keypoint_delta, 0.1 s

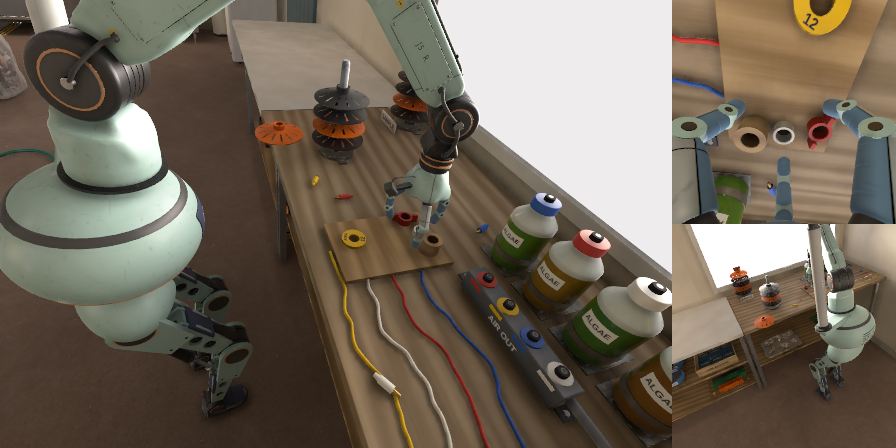R 220 466 530, 0 100 0, 9 0 100, 97, tips 0 -57 147, 49 28 147, -49 28 147. Base. Camera 1324, 7 67 74, 99 -10 0

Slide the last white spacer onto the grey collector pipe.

R499518501500500495501500504t500500500i500500500m500500500 B500500500
